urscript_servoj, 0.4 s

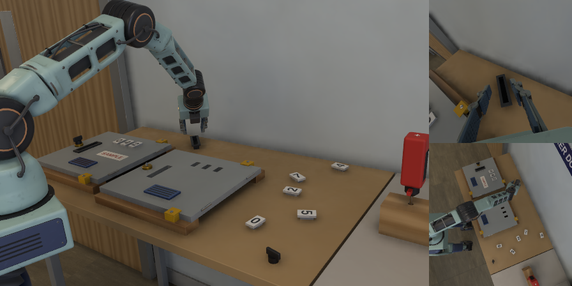R joints -16 63 15 70 -129 -21 -88, 686 430 73, 33 63 -71, 89 -46 0, 52. Torso joints 364. Base. Camera -40 -797 533, 52 78 -34, 82 -57 -7
servoj([-0.2747, 1.1004, 0.2638, 1.2150, -2.2548, -0.3653, -1.5347])
rq_move(160)
set_torso([0.364])
set_base([0.000, 0.000, 0.0000])

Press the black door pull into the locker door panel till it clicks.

servoj([-0.2966, 1.1368, 0.2483, 1.1663, -2.2580, -0.3711, -1.5194])
